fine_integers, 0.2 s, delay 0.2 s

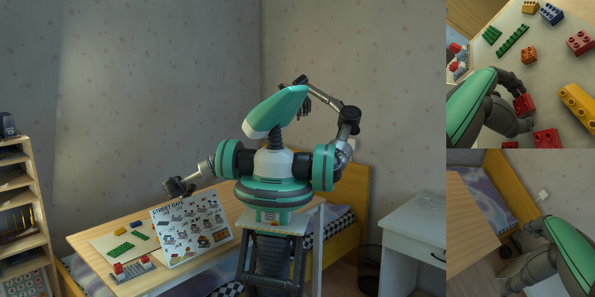R 528 -20 588, 0 0 -100, 100 0 0, 96, tips 15 -12 123, 21 106 124, 4 106 125, -13 107 122, -28 104 102. L 197 618 25, 0 1 -100, 86 -52 0, 44, tips 15 -17 124, 24 -76 125, 7 -76 125, -10 -40 66, -22 -39 60. Base. Camera -1400 -326 971, 89 35 -27, 36 -93 -4
52836,-1990,58794,-22202,-22208,60,9600,1493,-1204,12306,2112,10564,12424,394,10632,12533,-1255,10668,12163,-2815,10435,10223,19750,61782,2464,-27326,-15436,-73,4356,1491,-1732,12419,2406,-7602,12538,670,-7573,12548,-990,-4023,6606,-2160,-3885,5957,0,0,0

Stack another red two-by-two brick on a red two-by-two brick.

52822,-1991,58803,-22203,-22207,58,9600,1492,-1200,12307,2113,10562,12425,393,10631,12533,-1256,10666,12164,-2816,10434,10224,19737,61779,2459,-27322,-15437,-69,2975,1546,-2930,12325,2357,-6892,12539,620,-6841,12458,-997,-3995,6552,-2100,-3934,5858,13,-2,-1
